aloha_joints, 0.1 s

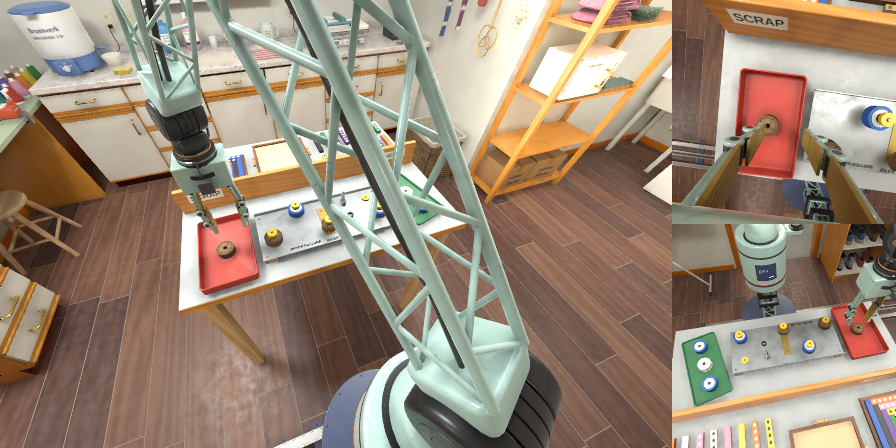R joints -27 34 113 0 32 27, 650 321 109, 1 1 -100, 0 -100 -1, 74. Torso joints 143. Camera 53 184 707, 61 -22 -76, -33 -94 0
[-0.477, 0.599, 1.976, 0.004, 0.552, 0.470, 0.42, 0.143]

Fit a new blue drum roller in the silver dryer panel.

[-0.401, 0.578, 1.997, 0.000, 0.563, 0.400, 0.42, 0.143]
